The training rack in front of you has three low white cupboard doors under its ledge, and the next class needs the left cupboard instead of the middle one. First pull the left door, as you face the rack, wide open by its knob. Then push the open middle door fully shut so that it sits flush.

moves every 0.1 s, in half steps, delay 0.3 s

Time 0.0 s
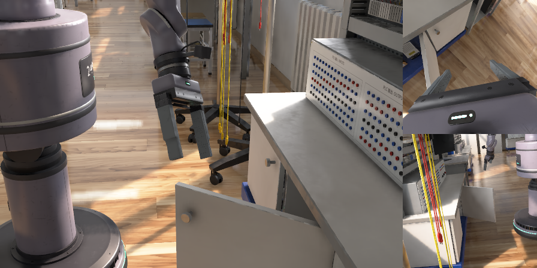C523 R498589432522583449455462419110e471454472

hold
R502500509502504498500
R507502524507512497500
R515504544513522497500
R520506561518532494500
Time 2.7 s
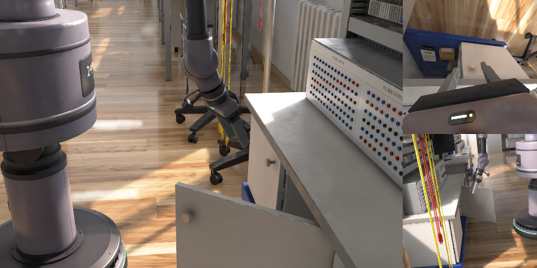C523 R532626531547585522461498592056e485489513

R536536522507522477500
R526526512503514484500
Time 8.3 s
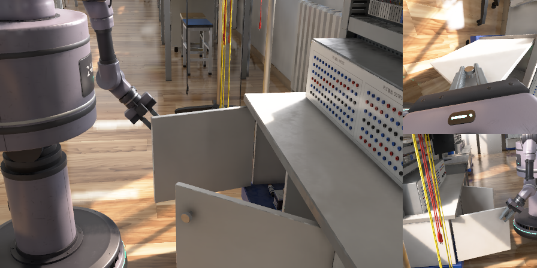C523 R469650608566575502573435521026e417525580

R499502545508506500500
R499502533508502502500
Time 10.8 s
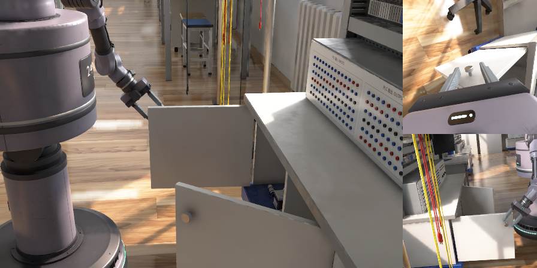C523 R461640628565576503576435506056e411519583

R530436429483480494500
R538462410479476493500
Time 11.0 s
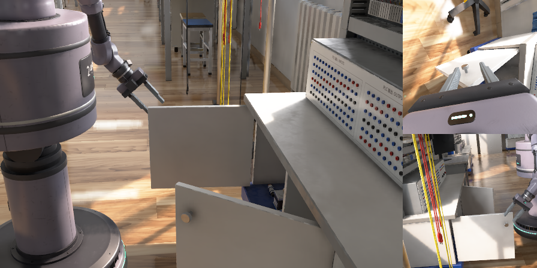C523 R460630627566575504575434507056e411506586

R542482401479474493500
R542490399479472493500
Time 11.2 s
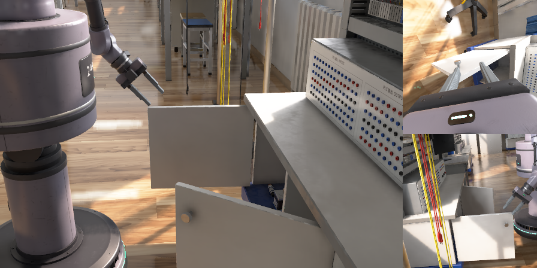C523 R462621621566575506573434515056e413495586

R542496399479472491500
R542502399479474491497
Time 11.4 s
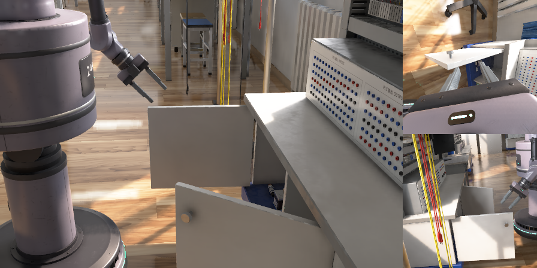C523 R466618611567574507570434527056e417490585

R542504399481474494500
R542504401481474494492
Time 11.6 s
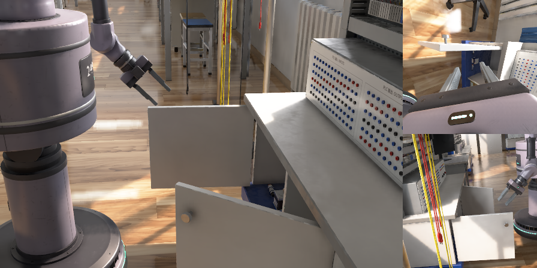C523 R471617600568573509564435540056e423488584

R544502401483476492500
R543502403483476492494
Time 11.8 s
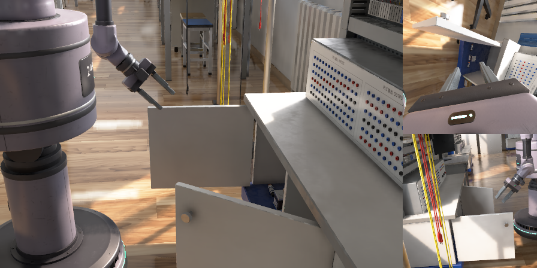C523 R475617589569572511558436551056e431489582

R544502401483476494500
R544502401483476494493
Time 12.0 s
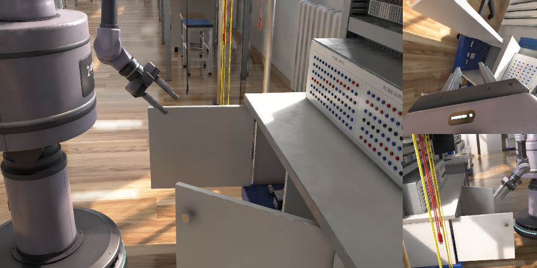C523 R480618578569571513551439561048e440491578

R543502403485476493500
R541502402485476493493
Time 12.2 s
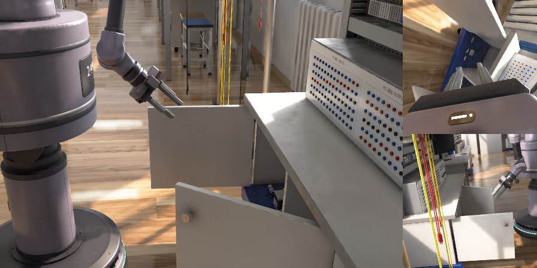C523 R485618568569570515544442569042e451493571

R540500400485476495500
R540500400485476495493
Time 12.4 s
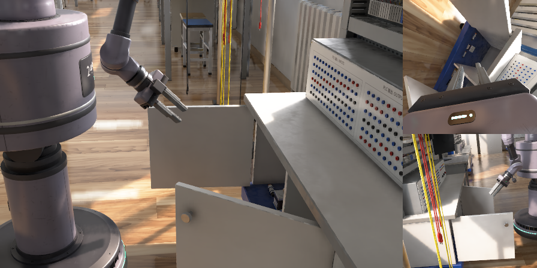C523 R489618557569570517536446576035e463495560

R538500400485474495500
R536500399483474494493
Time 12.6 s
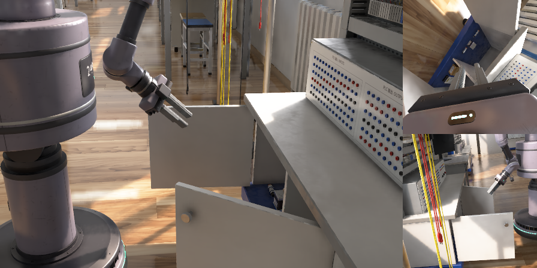C523 R494618546569570520527450582028e474497545

R534500397485476495500
R530500396485476495495
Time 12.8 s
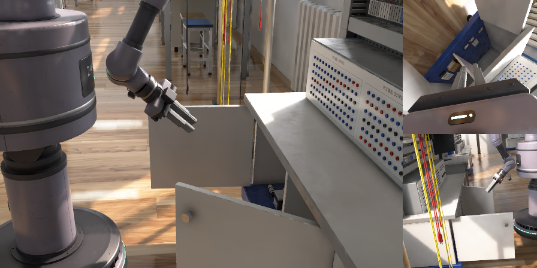C523 R498618535568570522518455587021e483497526

R524498395483474494500
R520498396483474494493
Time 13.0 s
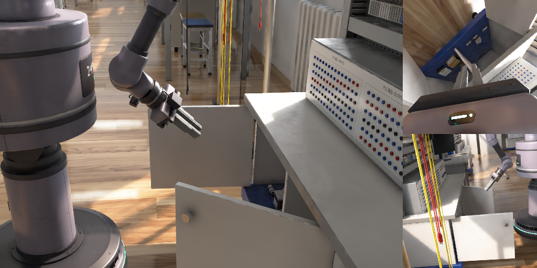C523 R502618524568570524508461592014e486497507

R514498395482474496500
R510500394482472496500
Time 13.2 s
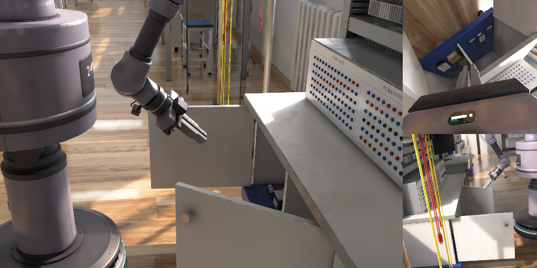C523 R505618513567570526499466594008e485495488

R503500392482472496500
R496502393480472496500
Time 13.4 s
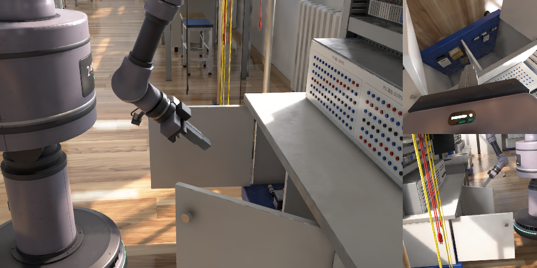C523 R507618501566570528488473595000e482493472

R490508396480472496500
R485514397482472496500
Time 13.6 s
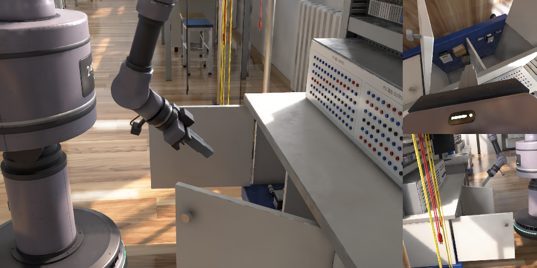C523 R508618490564570531477479595000e476491459

R482532402484476497500
R482550412484478497500
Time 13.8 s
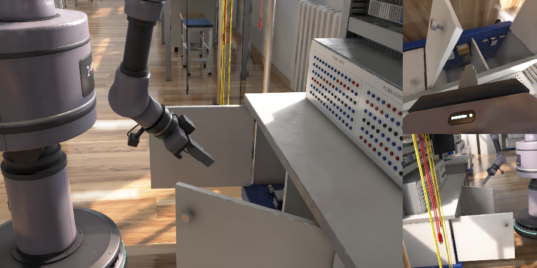C523 R507618478563571532467487593000e469491449

R490570441488486497500
R496584469
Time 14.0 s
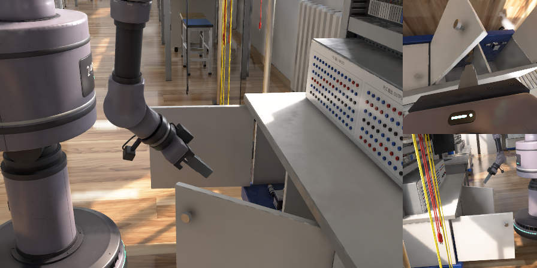C523 R506620466561572534457494590000e463493442

R502580490498500502500
R507566506
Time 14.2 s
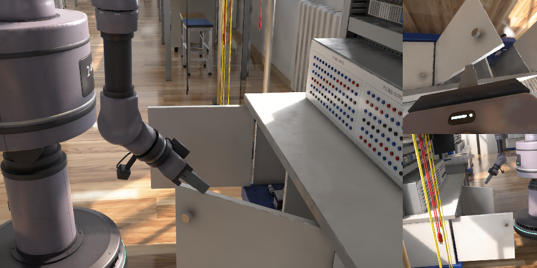C523 R504627458559572535450499587000e459500438

R507548514
R507532514
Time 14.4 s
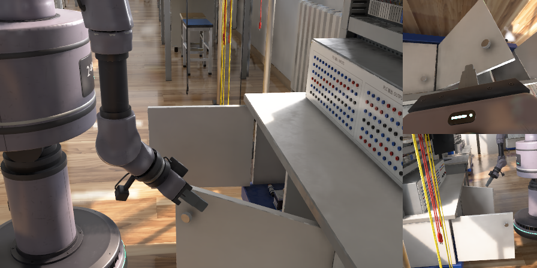C523 R503636455559573535449500586000e457509438

R504516509
hold
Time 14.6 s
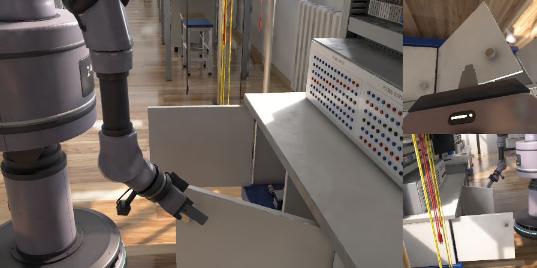C523 R504643456559573535449500586000e457515440

hold
R500500500
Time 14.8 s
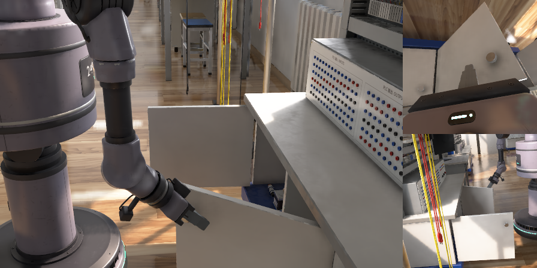C523 R505646457559573535449500586000e458517441

hold
R505502513500502500500
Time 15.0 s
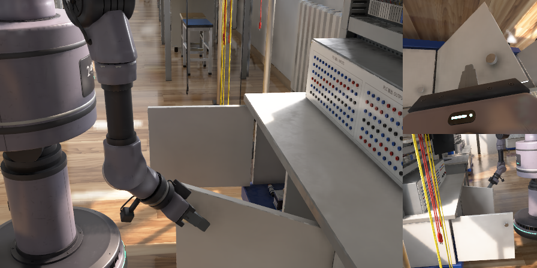C523 R505646457559573535449500586000e458517441

R513500527500504500500
R517500536500506500500
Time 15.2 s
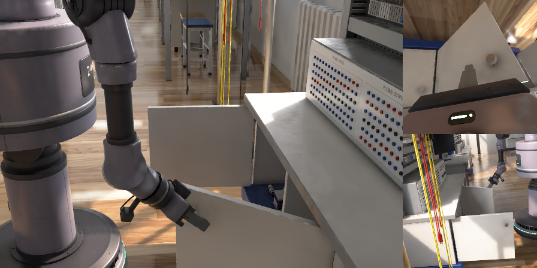C523 R505646457559573535449500586000e458517441

R520500541500508500500
R527500545500510498500
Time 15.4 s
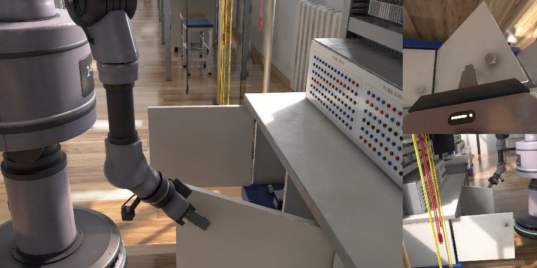C523 R506646460559573534451500587000e460517443

R532500550500510498500
R535500555500510498500
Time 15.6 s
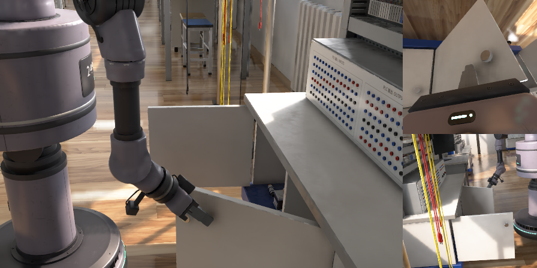C523 R508646465560573532453500588000e463517446

R541500556500510498500
R548500555500512498500
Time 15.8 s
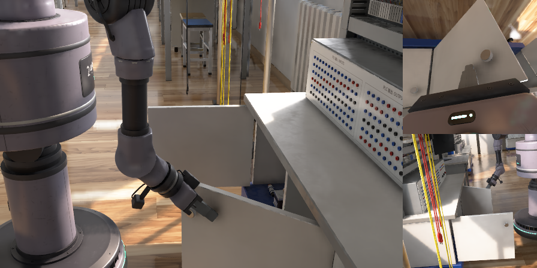C523 R512646470562573530457500590000e467517452

R550500554500512498500
R553500550500512498500
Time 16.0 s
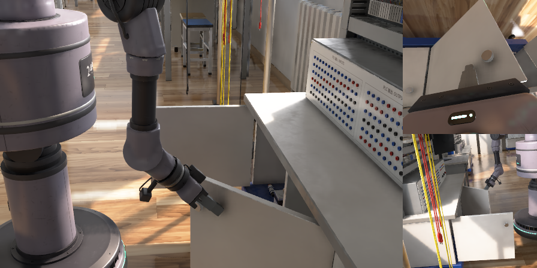C523 R516646476563573527460500592000e472517458

R556498547500512498500
R558498545500512498500
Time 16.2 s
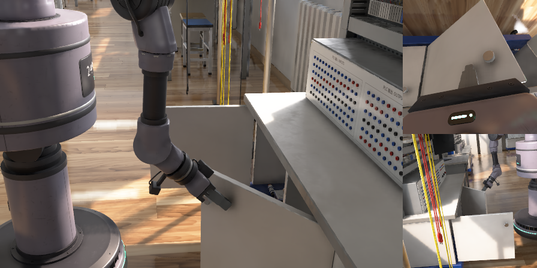C523 R522646482564573524464500593000e476517466

R561500542500512498500
R563500538500512498500
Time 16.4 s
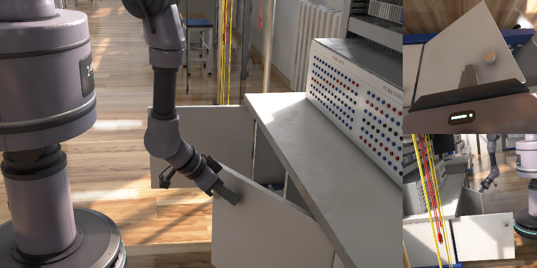C523 R528646487566572522469500595000e479517474

R565500532500512498500
R562500527500510498500
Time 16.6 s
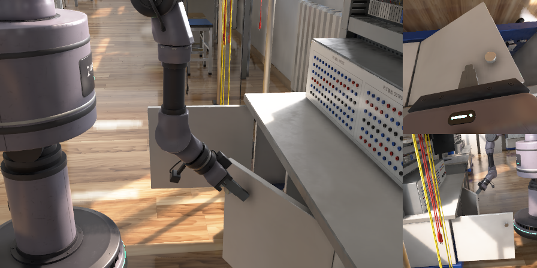C523 R535646492567572519473500596000e481518481

R559498523500510500500
R550498517500508500500
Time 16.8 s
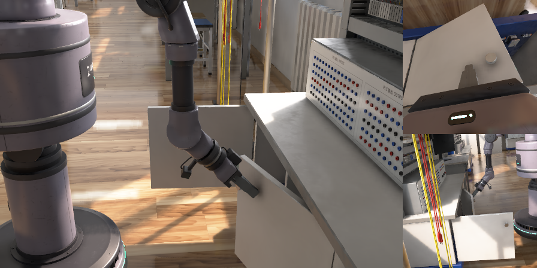C523 R542646496568571516477500597000e482519487

R543500511500508498500
R535500508
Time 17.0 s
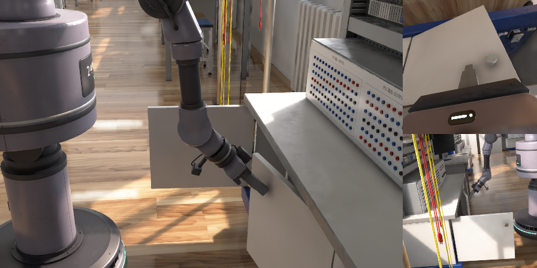C523 R548646498569571514481500598000e482520491

R531498507498506500500
R526500503
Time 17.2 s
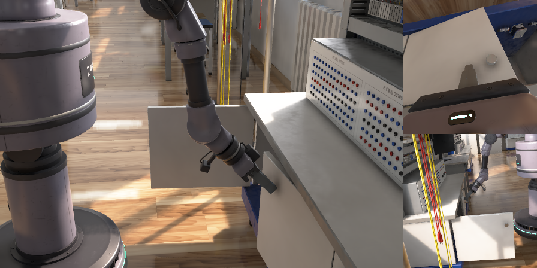C523 R553646500569571512484499599000e482522494

R520500502500504500500
R516500501
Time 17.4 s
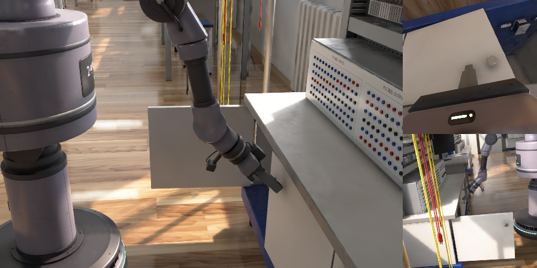C523 R556646501570571510486500599000e481523496

R516498501500502500500
R514500501500502500500
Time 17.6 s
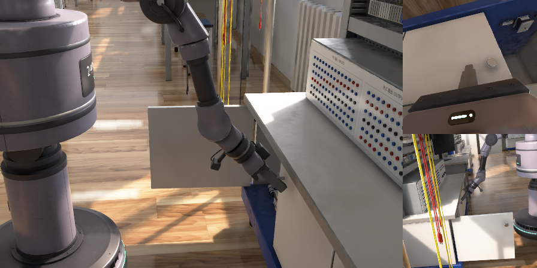C523 R559646501570571509487500599000e481524496

R512500503
R508500502
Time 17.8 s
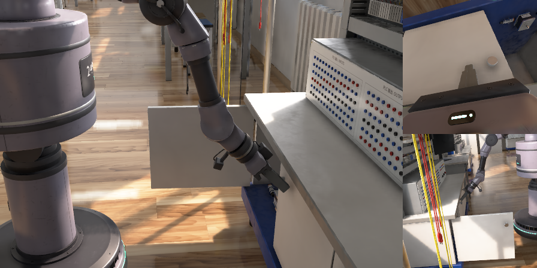C523 R560646501570571509488500599000e481525497

hold
R508500502500500498500
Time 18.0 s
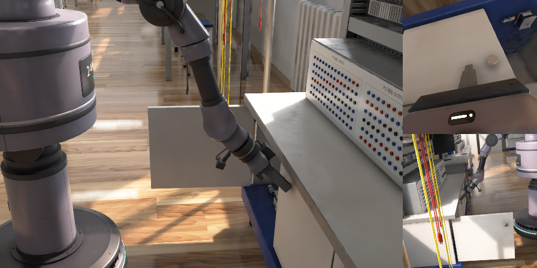C523 R561646501570571508488500599000e481525497

hold
hold
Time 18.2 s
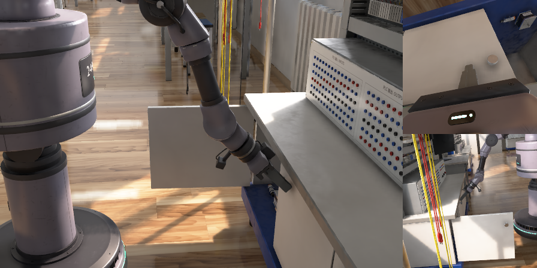C523 R561646501570571508488500599000e481525497

R500492500
R486480499498500498513
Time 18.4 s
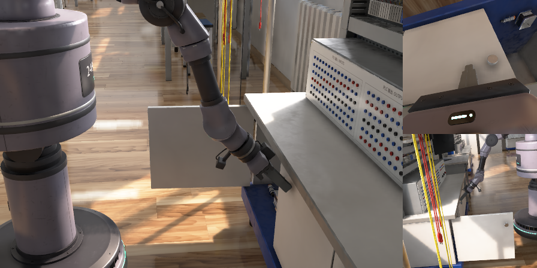C523 R561646501570571508489500599000e481525497

R464464496
R446452495500500500540
